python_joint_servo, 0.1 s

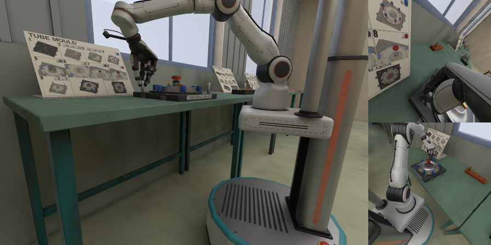R joints -26 39 66 -72 115 81, 671 150 894, -1 -3 -100, 0 -100 3, 5, tips 22 50 176, 34 75 178, 9 78 178, -14 61 79, -31 59 72. Torso joints 378. Base. Camera 161 920 888, 33 -92 -21, -94 -34 3
arm.servo_j([-0.454, 0.675, 1.155, -1.258, 2.011, 1.413])
arm.gripper.move(0.005)
arm.move_thumb(0.022, 0.050, 0.176)
arm.move_index(0.034, 0.075, 0.178)
arm.move_middle(0.009, 0.078, 0.178)
arm.move_ring(-0.014, 0.061, 0.079)
arm.move_little(-0.031, 0.059, 0.072)
torso.move(0.378)
base.move(0.000, 0.000, 0.000)

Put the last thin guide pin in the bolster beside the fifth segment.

arm.servo_j([-0.450, 0.662, 1.140, -1.277, 2.044, 1.376])
arm.gripper.move(0.007)
arm.move_thumb(0.022, 0.049, 0.176)
arm.move_index(0.034, 0.076, 0.178)
arm.move_middle(0.009, 0.080, 0.178)
arm.move_little(-0.030, 0.059, 0.073)
